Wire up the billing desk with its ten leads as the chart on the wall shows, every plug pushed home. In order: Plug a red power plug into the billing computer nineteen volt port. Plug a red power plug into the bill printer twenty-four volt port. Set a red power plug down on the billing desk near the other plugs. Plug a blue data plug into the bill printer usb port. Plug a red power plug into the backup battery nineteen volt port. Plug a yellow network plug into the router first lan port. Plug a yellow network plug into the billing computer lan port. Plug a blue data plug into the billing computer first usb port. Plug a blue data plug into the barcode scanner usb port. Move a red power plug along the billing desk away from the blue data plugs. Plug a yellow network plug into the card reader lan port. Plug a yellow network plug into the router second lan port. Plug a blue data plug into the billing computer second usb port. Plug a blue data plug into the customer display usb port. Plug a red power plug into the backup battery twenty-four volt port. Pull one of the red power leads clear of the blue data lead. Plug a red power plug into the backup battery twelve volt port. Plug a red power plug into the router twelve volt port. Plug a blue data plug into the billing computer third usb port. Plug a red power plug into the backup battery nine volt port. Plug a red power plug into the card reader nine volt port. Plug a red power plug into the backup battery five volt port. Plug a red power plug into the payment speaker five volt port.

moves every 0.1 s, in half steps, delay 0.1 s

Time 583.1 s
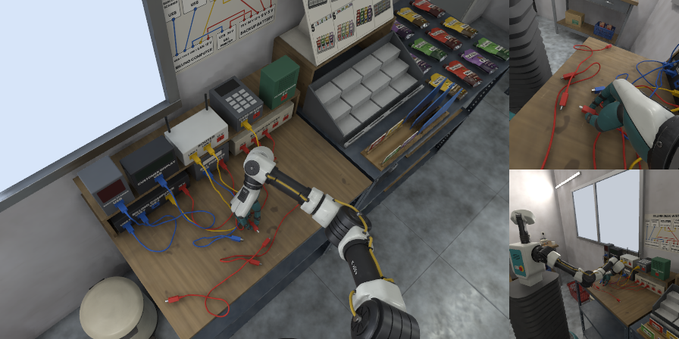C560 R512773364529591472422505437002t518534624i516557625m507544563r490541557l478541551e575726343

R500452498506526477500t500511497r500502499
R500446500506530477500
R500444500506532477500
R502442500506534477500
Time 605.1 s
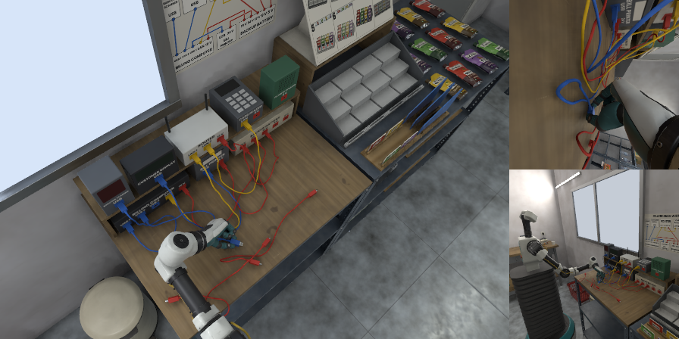C560 R497776351569571485522500598003t515534624i516560626m506544567r491540558l479540553e500749267

R500458496
R495436492500496500500m500500497r499501498
R491426489500490500500
R486432483500478500500m500501498r499501499l500501499
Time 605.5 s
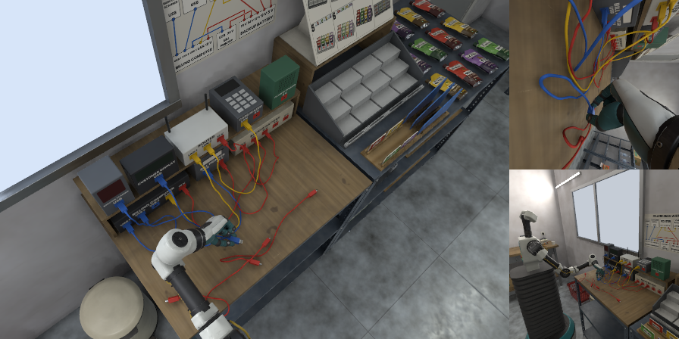C560 R496765350569571487519500598003t515534624i516560626m507544564r490541557l479541552e499748268

R486448481500468498500
R486464479500462498500
R488472481500460500500
R488478483500460500500
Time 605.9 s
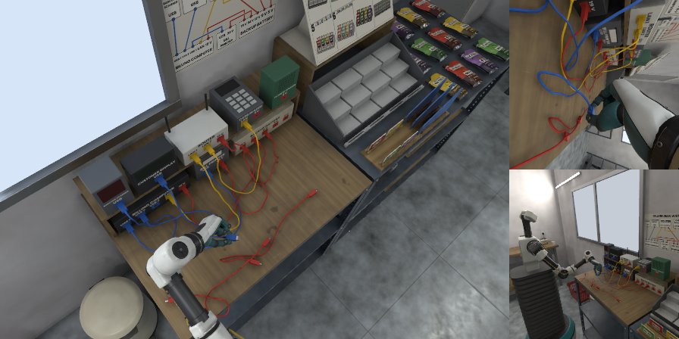C560 R493758348571571502497500600004t515534624i516560626m507545563r490542556l478542551e500751263

R486482483500460500500
R486484483500460500500
R484484483500460500500
R484486483500460500500
